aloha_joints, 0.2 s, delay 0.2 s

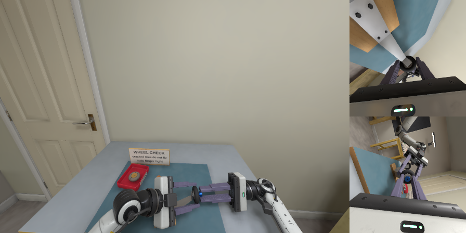R joints 14 21 12 78 -71 99 -152, 454 -189 93, 11 99 0, 36 -4 93, 27. L joints 32 12 -48 103 -128 53 116, 461 -155 91, 27 -85 -45, 77 -8 63, 58. Torso joints 377. Base. Camera 161 -18 537, 92 -19 -35, -20 -98 0
[0.556, 0.204, -0.834, 1.803, -2.229, 0.931, 2.028, 0.45, 0.245, 0.375, 0.212, 1.358, -1.246, 1.733, -2.650, 0.21, 0.377, 0.000, 0.000, 0.000]

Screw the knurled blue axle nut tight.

[0.556, 0.204, -0.834, 1.804, -2.229, 0.931, 2.027, 0.37, 0.248, 0.366, 0.223, 1.359, -1.256, 1.743, -2.843, 0.08, 0.377, 0.000, 0.000, 0.000]
